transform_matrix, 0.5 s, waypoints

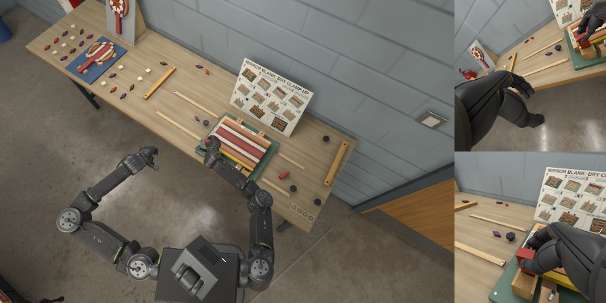R 685 61 115, 35 49 -80, 87 -48 8, 12, tips 12 26 104, 20 51 105, 4 50 105, -9 36 47, -19 36 43. L 523 290 230, 0 0 -100, -100 0 0, 40, tips 13 -13 105, 20 -66 105, 6 -65 105, -8 -34 55, -18 -33 50. Base. Camera 104 -97 1355, 39 4 -92, 8 -100 0
right matrix: 0.344 0.873 0.346 0.685 0.730 -0.480 0.487 0.061 0.591 0.085 -0.802 0.115; gripper: 0.012; thumb: 0.012 0.026 0.104; index: 0.020 0.051 0.105; middle: 0.004 0.050 0.105; ring: -0.009 0.036 0.047; little: -0.019 0.036 0.043
left matrix: -0.002 -1.000 -0.002 0.523 -1.000 0.002 -0.003 0.290 0.003 0.002 -1.000 0.230; gripper: 0.040; thumb: 0.013 -0.013 0.105; index: 0.020 -0.066 0.105; middle: 0.006 -0.065 0.105; ring: -0.008 -0.034 0.055; little: -0.018 -0.033 0.050
base: 0.000 0.000 0.000

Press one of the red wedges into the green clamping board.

right matrix: 0.344 0.873 0.344 0.687 0.733 -0.479 0.483 0.063 0.587 0.086 -0.805 0.111; gripper: 0.000; thumb: 0.015 0.052 0.094; index: 0.018 0.038 0.100; middle: 0.004 0.039 0.100; little: -0.018 0.036 0.043
left matrix: -0.002 -1.000 -0.003 0.522 -1.000 0.002 -0.002 0.291 0.002 0.003 -1.000 0.230; middle: 0.005 -0.065 0.105; ring: -0.008 -0.033 0.055; little: -0.018 -0.033 0.049
